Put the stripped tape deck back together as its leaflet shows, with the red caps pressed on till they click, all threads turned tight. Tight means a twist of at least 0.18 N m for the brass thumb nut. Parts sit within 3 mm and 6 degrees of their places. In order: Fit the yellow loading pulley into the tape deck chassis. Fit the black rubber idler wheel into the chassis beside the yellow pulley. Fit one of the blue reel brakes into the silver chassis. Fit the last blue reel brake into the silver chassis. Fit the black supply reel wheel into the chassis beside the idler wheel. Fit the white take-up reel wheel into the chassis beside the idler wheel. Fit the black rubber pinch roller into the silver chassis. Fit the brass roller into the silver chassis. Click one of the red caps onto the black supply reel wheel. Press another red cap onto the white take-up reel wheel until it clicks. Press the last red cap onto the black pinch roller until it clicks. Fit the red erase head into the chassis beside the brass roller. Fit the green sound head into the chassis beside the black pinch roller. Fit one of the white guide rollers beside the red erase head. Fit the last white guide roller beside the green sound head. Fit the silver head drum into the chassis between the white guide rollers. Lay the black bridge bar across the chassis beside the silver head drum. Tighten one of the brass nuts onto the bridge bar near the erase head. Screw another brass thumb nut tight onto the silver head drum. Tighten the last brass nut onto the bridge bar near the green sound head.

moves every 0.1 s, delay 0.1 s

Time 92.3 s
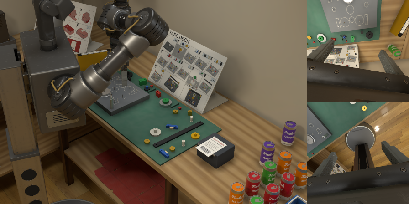C535 R465753654500600500533500406110e496670601 L461755767500600500467500594110e400672775

hold
R500498500 L500498500
R500494500e500494500 L500494500e500494500
R500488500e500488500 L500488500e500488500
R500481499e500481500 L500481499e500481500
R500476499e500477499 L499476499e500477499
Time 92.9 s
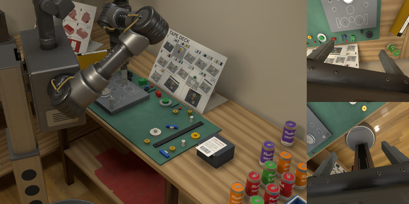C535 R465751654500600500533500406110e496668601 L461754767500600500467500594110e400670775

R500470499e498473498 L500470499e499473498
R499472500e499474499 L500472500e499474499
R499475500e499475500 L500474500e500476500
R500477500e500476501 L499477500e500476500
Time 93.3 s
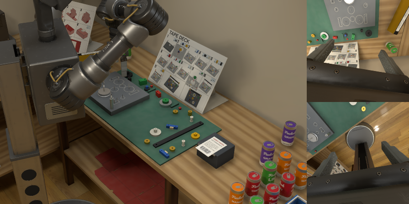C535 R465741654500600500533500406110e496658600 L461743767500600500467500594110e400661774

R501476500e500476500 L500476500e500476500
R500475500e500476500 L500476500e500476500
R500475500e500476500 L500475500e500476500
R500475500e500476500 L500475500e500475500
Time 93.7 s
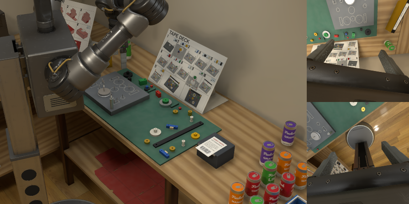C535 R465732654500600500533500406110e496649600 L461734767500600500467500594110e400652774

R500477500e500476501 L500476500e500476500
R500476500e500476500 L500476500e500476500
R500477500e500476500 L500477500e500476500
R500476500e500476500 L500476500e500476500
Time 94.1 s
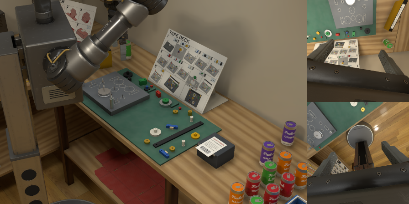C535 R465722654500600500533500406110e496640600 L461725767500600500467500594110e400643774

R500476499e500476500 L500476499e500476500
R499477499e500477500 L500476499e500477500
R499478499e500478500 L500477499e500477500
R500479500e501478501 L500479500e500478501
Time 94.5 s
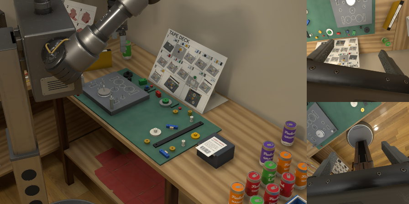C535 R465714654500600500533500406110e496631600 L461717767500600500467500594110e400634774

R500483500e503480503 L500483500e501480503
R500489500e502486503 L500490500e501486503
R500496500 L500496500
hold
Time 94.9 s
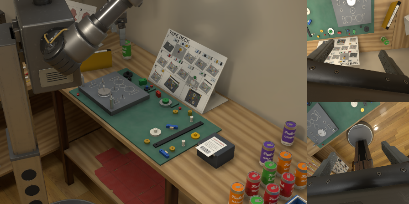C535 R465707654500600500533500406110e496624601 L461710767500600500467500594110e400626775

L500499500
hold
hold
hold
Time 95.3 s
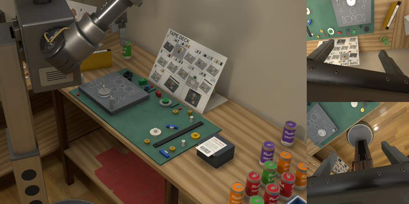C535 R465707654500600500533500406110e496624601 L461709767500600500467500594110e400626775

B499500497
B498500490
B496500480
B495500470
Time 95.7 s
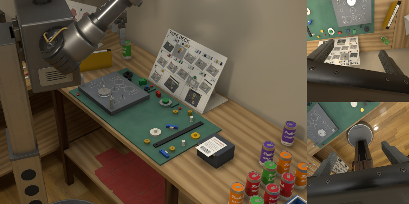C535 R465707653500600500532500405110e495623599 L462709766500600500468500595110e401626775

L501499497 B493500461
B491500452
R500500498 L501499498 B489501445
B489501438
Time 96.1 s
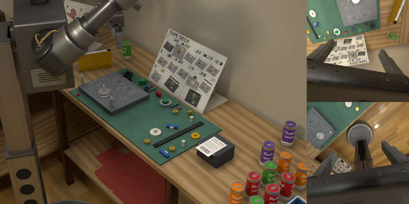C535 R464707644500600500522500403110e489623588 L473709757500600500478500598110e413626772

B488501433
L500500499 B486501428
R500499499 B485501422
B485501418
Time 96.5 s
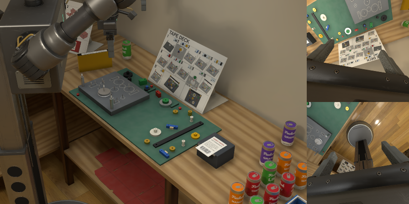C535 R460707631500600500506500400110e473623568 L488709740500600500494500600110e434626763

B484501415
R499500499 L500499499 B483501413
B483501412
B484501413
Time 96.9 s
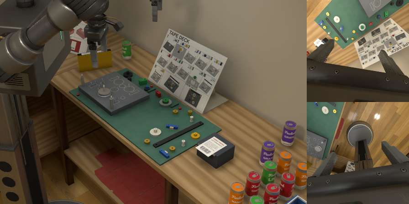C535 R449707610500600500480500402110e448623548 L505709708500600500521500598110e457626747

B484501414
B484501416
B485501419
B486501425
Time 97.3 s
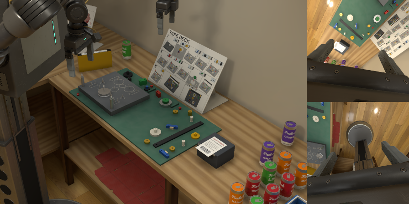C535 R437707596500600500459500409110e419623535 L512709680500600500541500591110e476626725

B487501431
B488501436
L500500502 B490501445
R501500501 L500500502 B491501451
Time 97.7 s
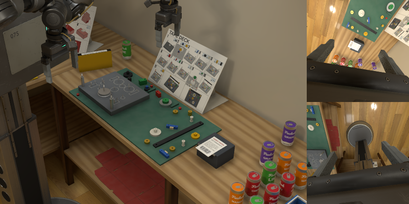C535 R422707585500600500441500419110e393623529 L514709651500600500559500580110e487626704

B492501459
R501500501 L500500501 B494501468
B496501478
B497500487
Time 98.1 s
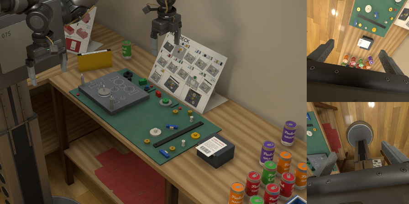C535 R411707580500600500430500429110e377623529 L511709633500600500570500571110e492626691

L501500502
L501500502
R501500501
hold
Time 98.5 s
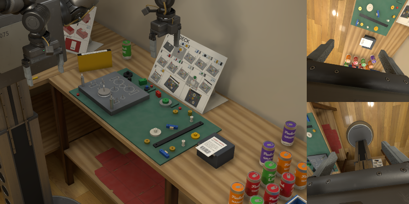C535 R409707580500600500428500430110e374623529 L510709630500600500572500569110e492626689

hold
hold
hold
L502499502
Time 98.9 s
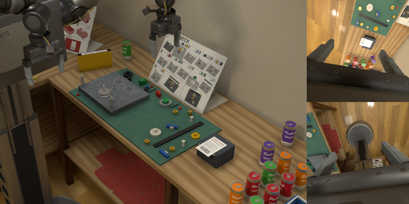C535 R409707580500600500428500430110e374623529 L510709630500600500572500569110e492626689

L507499507499498499500
L513498512498496498500
L518498518497494498500e497502520
L523498525496493497500e495502524
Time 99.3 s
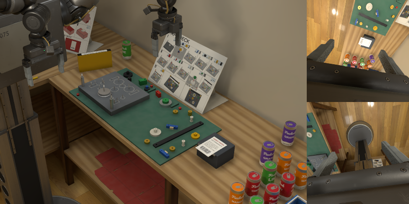C535 R409707579500600500428500430110e374623529 L513709632501600499570500571110e492627692

L527499532496492497500e494504530
L530500538495491496500e494509535
L532503544495490496500e493513539
L533508549494488497500e492517542
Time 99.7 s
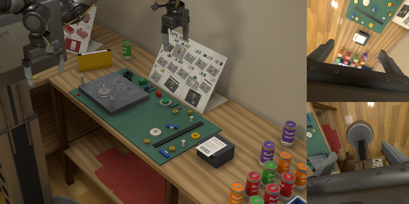C535 R409707580500600500428500430110e374623529 L522708643505600494563502578110e490628702

L532514554494488497500e492522543
L529521557494488498500e493527544
L525529558495489499500e494533543
L522538557495489500500e495538540
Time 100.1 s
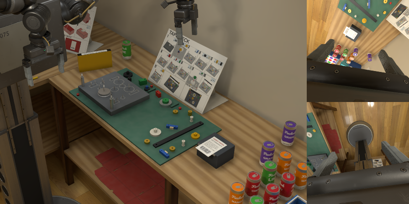C535 R409707580500600500428500430110e374624529 L533712660510599487552506585110e487636719

L517547553495490501500e496544537
L512556546496492502500e498549532
L506564538497494503500e501553525
L501570528498496504500e504554517
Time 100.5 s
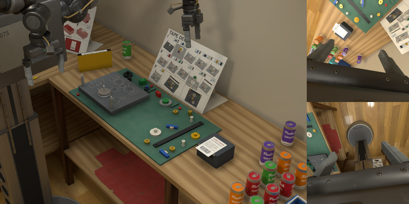C535 R409707580500600500428500430110e374623529 L542729683510598480539514591110e486652733

L497572517499499504500e507556509
L494574506500502505500e510555502
Re500500500 L492573496501505505500e512555495
L491570488502507504500
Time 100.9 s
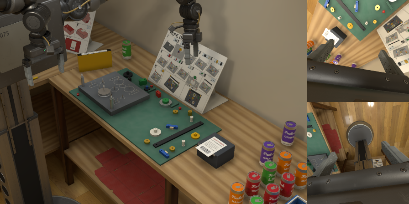C535 R409707580500600500428500430110e374624529 L542753691506597478536518592110e488673738

L491564480502510503500e516546482
L491558476503511503500e517540476
L493550472504513501500e519534471
L495543471506514500500e518528468
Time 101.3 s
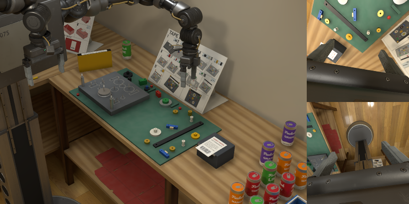C535 R409707580500600500428500430110e374623529 L538782685497598480546519587110e494691732

L497535472506514499500e518521467
L499529473506514498500e517516467
L502522475506513498500e515512468
L504516478506513497500e513509470
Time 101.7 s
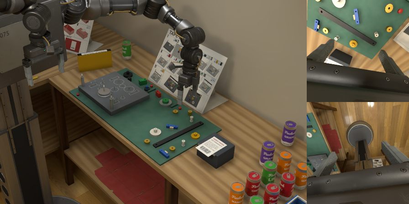C535 R409707580500600500428500430110e374623529 L537796674495599488561513578110e500700719

L506511481506512497500e512506471
L506508485505510497500e510502476
L506505488504508497500e508500481
L506503491503507497500e507499484
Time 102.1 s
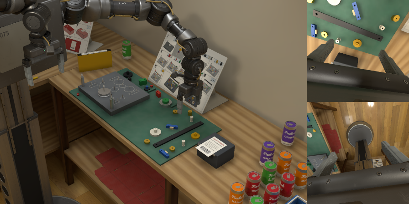C535 R409707580500600500428500430110e374623529 L539801666497600496573505568110e505703708

L505501493503505498500
hold
L501500498501501499500
hold
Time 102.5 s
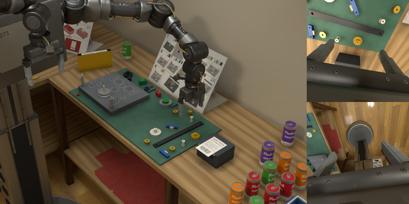C535 R409707580500600500428500430110e374623529 L541802664499600500577501563110e507703703

L499500500
hold
L499500500500500500460
L502505499500500500460
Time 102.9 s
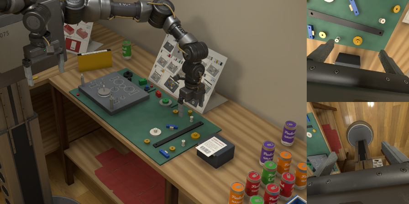C535 R409707580500600500428500430110e374623529 L541802664500600500578500563110e507703704

L504514497499500500460
L506524495
L508532493500499500460
L509535492500500500460
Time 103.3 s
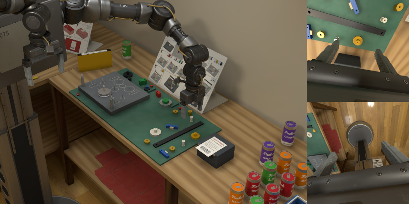C535 R409707580500600500428500430110e374623529 L542807663500600499578500563080e507705701

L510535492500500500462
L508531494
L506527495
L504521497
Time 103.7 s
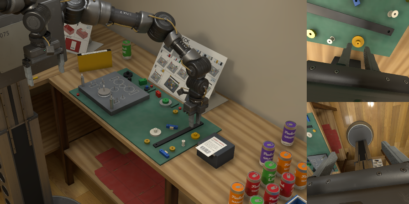C535 R409707580500600500428500430110e374623529 L546820660499600500578501563028e507714690

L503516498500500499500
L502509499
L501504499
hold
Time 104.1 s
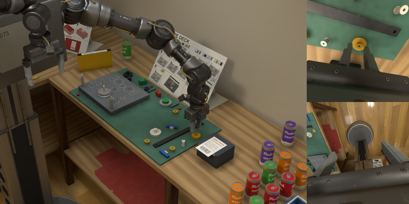C535 R409707580500600500428500430110e374623529 L547826659500600500578501563028e506719685

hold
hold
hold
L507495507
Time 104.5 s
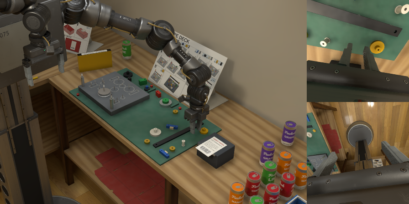C535 R409707580500600500428500430110e374623529 L547827659500600500578500563028e506719685

L516491514
L524492521
L526498522
L520505518
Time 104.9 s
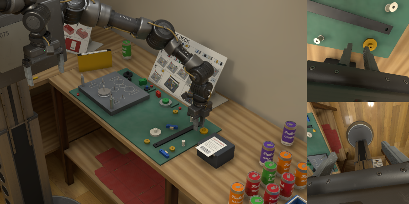C535 R409707580500600500428500430110e374623529 L552825663500600499577500563028e506719684

L513507510e496513474
L505506503
hold
hold
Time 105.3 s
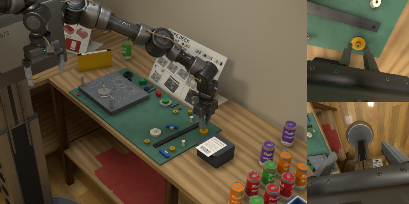C535 R410707580500600500428500430110e374623529 L557827668500600499578501563028e505723674

hold
hold
L499507500
L499513500
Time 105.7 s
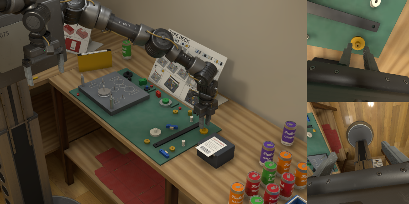C535 R409707580500600500428500430110e374623529 L558827668500600500578500563028e505723674

L499516500
L501512500
L501507500
hold
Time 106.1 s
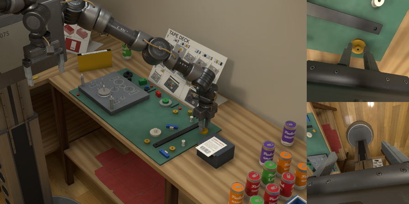C535 R409707580500600500428500430110e374623529 L557831668500600500578500563028e501730667

hold
L500500500
hold
L500500499500500500472
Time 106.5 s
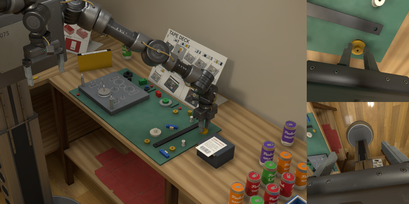C535 R409707580500600500428500430110e374623529 L557833668500600500578500563028e501731667

hold
L500499500
hold
hold
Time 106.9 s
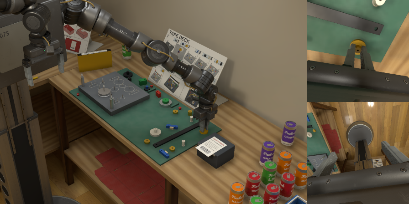C535 R409707580500600500428500430110e374623529 L557833668500600500578500563014e501731666

hold
L497499503501499500500
L493493505e509485524
L489488507e513477543
L486482509e511474562
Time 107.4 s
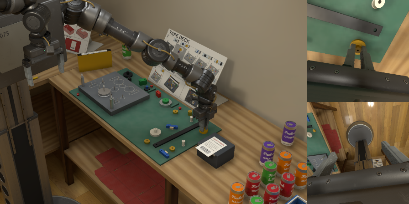C535 R409707579500600500428500430110e374624529 L556832669500600501577500564014e502729669

L476483516499501501500e501480573
L468484523e493485578
L462484528e486486575
L452485535
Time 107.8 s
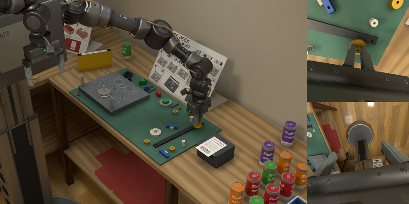C535 R410707580500600500428500430110e374624529 L549826674500600500577500563014e503721695

L443486541
L436488545
L434489546
L433490547
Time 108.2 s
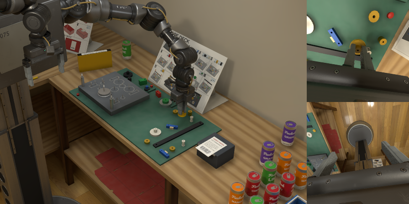C535 R409707580500600500428500430110e374624529 L530821688501600500578499563014e496711721

L433491547
L433493547
L432494547
L433494547
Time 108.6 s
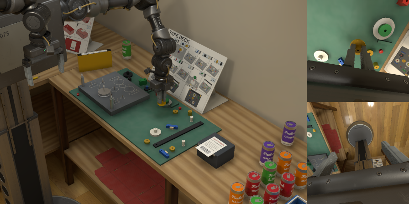C535 R409707580500600500428500430110e374624529 L506817706500600500578499563014e490695736

L434494546
L435496546500500500500
L436497546
L436499547
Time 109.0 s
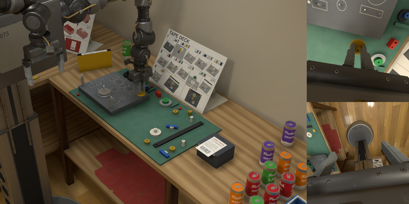C535 R409707580500600500428500430110e374624529 L481815723500600500577500563014e487685740

L438500546
L444503540
L452506534
L468511523
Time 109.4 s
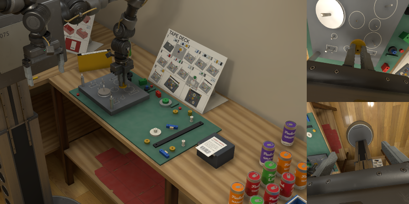C535 R409707580500600500428500430110e374624529 L458815740500600500577500563014e485688742

L482513513
L493509504
hold
hold
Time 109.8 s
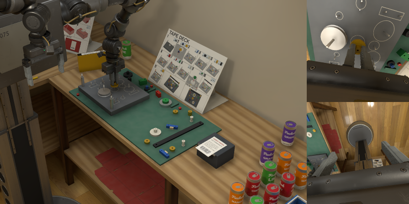C535 R409707580500600500428500430110e374624529 L449819747500600500577500563014e482696743

hold
hold
L500501500
L500501499
L500503499
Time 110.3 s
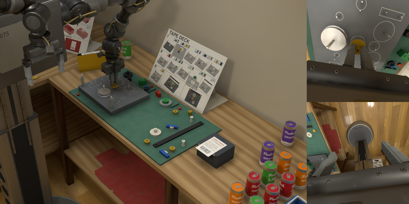C535 R409707580500600500428500430110e374624529 L449819747500600500577500563014e482696743

L500504499
L500506500
L500506500
L500507500
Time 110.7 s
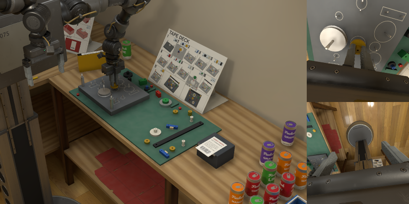C535 R409707580500600500428500430110e374624529 L449821746500600500577500563014e482698743

L500507499
L500507499
L500506500
L500506500
